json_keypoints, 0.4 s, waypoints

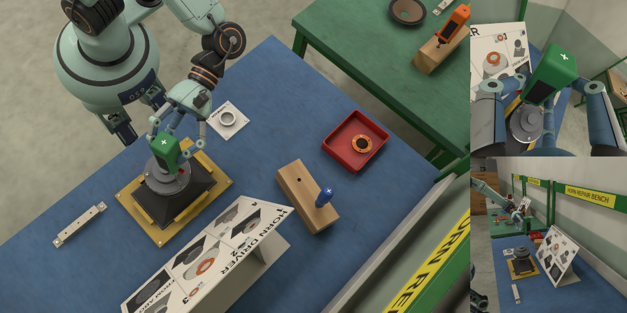R 445 -155 1184, 24 -91 -34, -97 -25 0, 42, tips 0 -39 147, 20 13 144, -21 12 144. Base. Camera 769 -290 1909, -27 29 -92, 71 70 1
{"arm": {"points": [416.8, -45.5, 1224.2, 475.6, -146.9, 1183.8, 415.3, -162.8, 1184.0], "thumb": [0.0, -39.0, 146.6], "index": [20.2, 13.1, 144.4], "middle": [-21.0, 12.3, 144.4]}, "base": [0.0, 0.0, 0.000]}

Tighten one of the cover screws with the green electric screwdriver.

{"arm": {"points": [415.7, -44.4, 1210.2, 467.1, -147.8, 1170.0, 421.7, -159.8, 1170.1], "thumb": [0.0, -11.6, 137.5], "index": [15.1, -4.9, 138.4], "middle": [-14.4, -4.8, 137.5]}, "base": [-0.5, 0.2, 0.000]}
